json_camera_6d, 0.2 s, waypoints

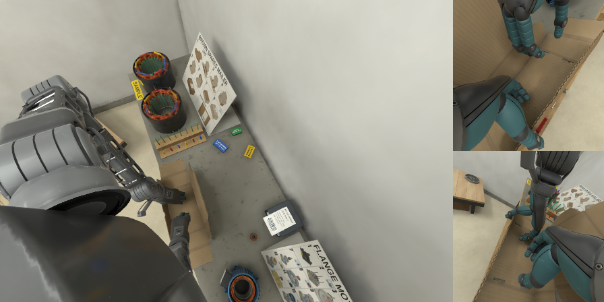R -179 315 787, 3 38 93, -16 -91 38, 36, tips 15 22 125, 21 73 125, 4 72 125, -12 73 122. L -259 229 875, -35 34 87, -94 -13 -32, 78, tips 15 1 124, 20 -91 125, 4 -93 125, -12 -95 122. Base. Head 55 69. Camera 930, 0 -36 -93
{"right": {"position": [-0.179, 0.315, 0.787], "rotation": [-0.987, 0.157, -0.033, -0.158, -0.913, 0.375], "gripper": 0.036, "thumb": [0.015, 0.022, 0.125], "index": [0.021, 0.073, 0.125], "middle": [0.004, 0.072, 0.125], "ring": [-0.012, 0.073, 0.122]}, "left": {"position": [-0.259, 0.229, 0.875], "rotation": [0.000, 0.931, -0.366, -0.938, -0.126, -0.322], "gripper": 0.078, "thumb": [0.015, 0.001, 0.124], "index": [0.020, -0.091, 0.125], "middle": [0.004, -0.093, 0.125], "ring": [-0.012, -0.095, 0.122]}, "base": [0.000, 0.000, 0.000], "head": [0.959, 1.199]}

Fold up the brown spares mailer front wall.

{"right": {"position": [-0.184, 0.334, 0.760], "rotation": [-0.998, -0.059, -0.007, 0.051, -0.915, 0.400], "gripper": 0.026, "thumb": [0.016, 0.032, 0.122], "index": [0.021, 0.066, 0.124], "middle": [0.004, 0.068, 0.124], "ring": [-0.012, 0.071, 0.122]}, "left": {"position": [-0.261, 0.232, 0.882], "rotation": [0.001, 0.933, -0.360, -0.930, -0.132, -0.343], "gripper": 0.085, "thumb": [0.015, -0.001, 0.125], "index": [0.022, -0.104, 0.124], "middle": [0.004, -0.098, 0.126], "ring": [-0.012, -0.095, 0.122]}, "base": [0.000, 0.000, 0.000], "head": [0.958, 1.199]}
